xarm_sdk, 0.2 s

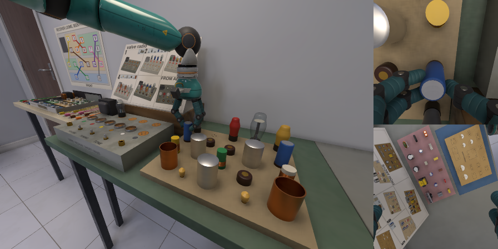R 297 -365 334, 0 1 -100, 0 100 1, 126, tips 0 -75 146, 12 74 147, -12 74 147. L 448 384 59, 1 0 -100, -34 94 0, 18, tips 0 17 144, 12 -20 146, -12 -17 146. Base. Head 49 23. Camera 169 69 236, 61 69 -39, 75 -66 0
right.set_servo_cartesian([297.0, -365.0, 333.6, 179.6, 0.0, 179.9])
right.set_gripper_position(850)
right.move_thumb(0.0, -74.9, 145.6)
right.move_index(11.5, 73.6, 146.7)
right.move_middle(-11.5, 73.6, 146.7)
left.set_servo_cartesian([448.4, 383.7, 58.7, -179.9, 0.6, -160.0])
left.set_gripper_position(124)
left.move_thumb(0.0, 17.0, 143.6)
left.move_index(11.5, -19.7, 146.1)
left.move_middle(-11.5, -17.4, 145.6)
base.move(0.0, 0.0, 0.0)
head.move(48.7, 22.9)

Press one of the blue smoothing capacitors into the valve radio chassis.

right.set_servo_cartesian([297.0, -364.9, 333.5, 179.6, 0.0, 179.9])
left.set_servo_cartesian([448.4, 383.9, 58.5, -180.0, 0.6, -160.0])
left.set_gripper_position(23)
left.move_thumb(0.0, -2.3, 135.5)
left.move_index(11.5, -0.6, 138.9)
left.move_middle(-11.5, -1.3, 139.3)
